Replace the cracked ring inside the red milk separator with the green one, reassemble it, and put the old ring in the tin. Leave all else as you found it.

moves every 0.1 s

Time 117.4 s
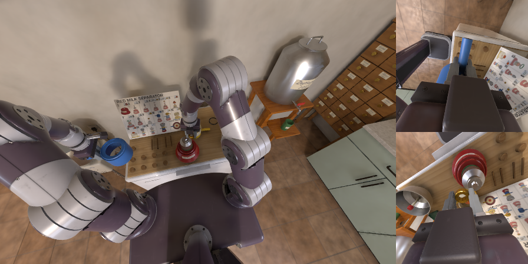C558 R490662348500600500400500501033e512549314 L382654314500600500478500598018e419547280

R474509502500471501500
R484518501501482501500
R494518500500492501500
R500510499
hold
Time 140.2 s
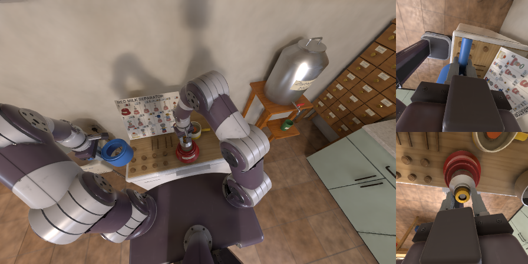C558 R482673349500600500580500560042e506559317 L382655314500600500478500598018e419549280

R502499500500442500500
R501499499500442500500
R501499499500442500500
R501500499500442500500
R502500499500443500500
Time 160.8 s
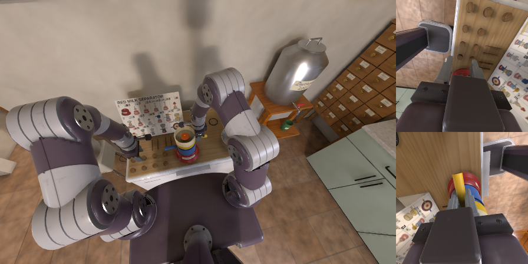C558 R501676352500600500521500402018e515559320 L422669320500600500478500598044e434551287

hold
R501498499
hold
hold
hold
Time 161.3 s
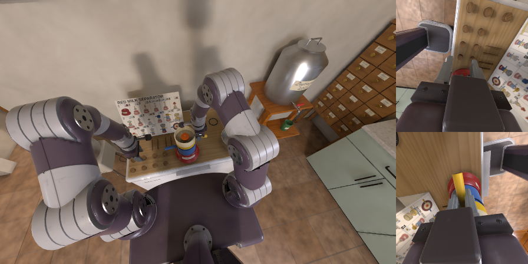C558 R501676352500600500521500402018e515559321 L422669320500600500478500598044e434551288

R501499500
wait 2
L501499499
hold
R500500499
R500501500
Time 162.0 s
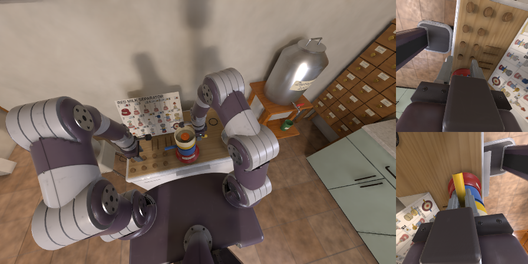C558 R501676353500600500521500402018e515559321 L422669320500600500478500598044e434551287

R500503500
R500503500
R500504499
R500503499500500501500
R501503499
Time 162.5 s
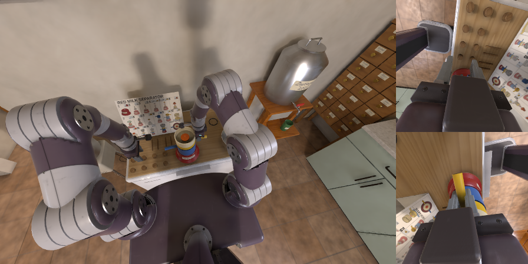C558 R501679353500600500521500402018e515561322 L422669320500600500478500598044e434551287

R501503499
R501503499
R500501499
hold
hold
R501499499
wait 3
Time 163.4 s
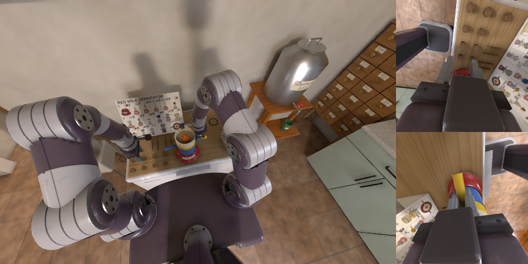C558 R501680353499600500521500402018e515561323 L422669320500600500478500598044e434551288

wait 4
R500499499500500500522
hold
hold
hold
R501496499
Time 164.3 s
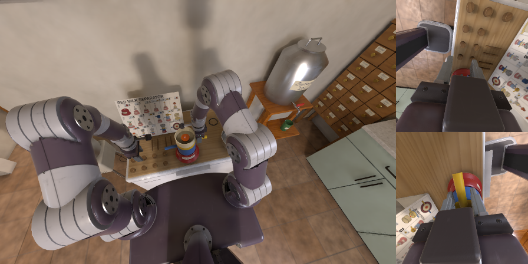C558 R501680353499600500521500402040e515561323 L422669320500600500478500598044e434551288

R501485499
R503474500500499500500
R512468501500495500500
R525471504500489501500
R539488507500482501500
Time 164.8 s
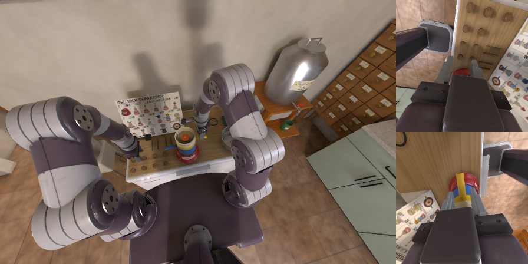C558 R506668354499600501528501404040e521553317 L422669320500600500478500598044e434551288

R549505509501478501500
R553514509501475501500
R554514509501475501500
R553514509501475501500
R553514509502475501500
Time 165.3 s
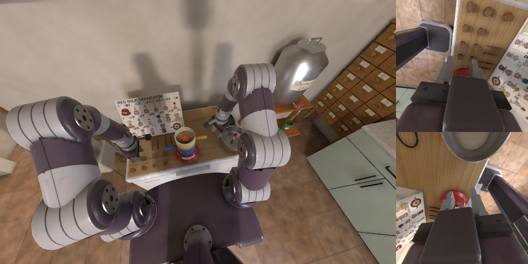C558 R532673358495600501566504425040e536556322 L422669320500600500478500598044e434551287

R554515508502475500500
R554514508502475500500
R553514509502475500500
R553514509502475500500
R554514509502475500500
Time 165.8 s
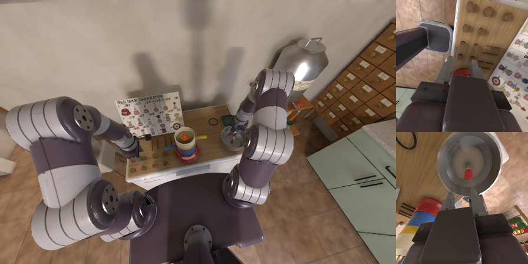C558 R559680363493600501592507461040e553564328 L422669320500600500478500598044e434551287

R553515508501475501500
R552516508501476501500
R547518507502478500500
R532521504502485499500
R516521501501492499500
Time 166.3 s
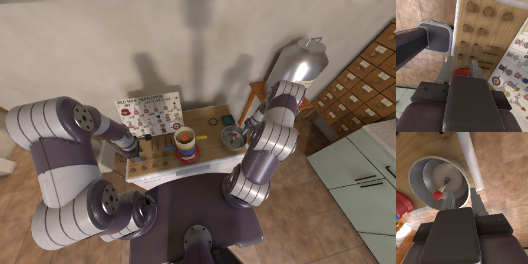C558 R583690366491600500600509499040e568576331 L422669320500600500478500598044e433551287

R505513500
hold
hold
hold
hold
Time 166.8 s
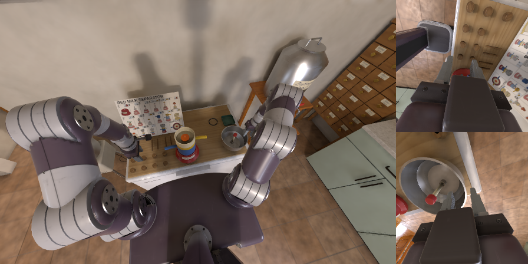C558 R584693367491600500600509501040e570579332 L422669320500600500478500598044e434551287

hold
R499499498
hold
hold
R500500499 Le502504494
R500510499
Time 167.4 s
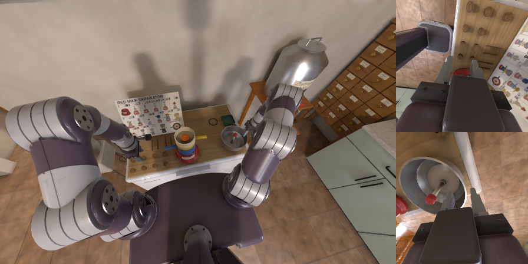C558 R584692367491600500600509501040e570578332 L422668320500600500478500598044e434551287

R500519498
R500522499
R500521499
R500512500
hold
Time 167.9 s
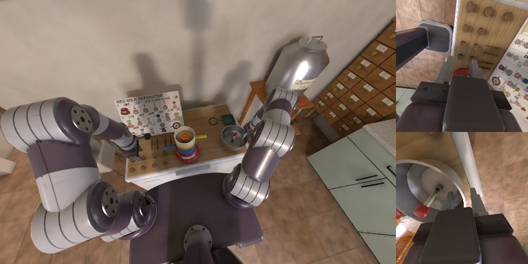C558 R584701366491600499600509501040e571585334 L422667320500600500478500598044e434550286

hold
hold
hold
hold
R499499499500500500460
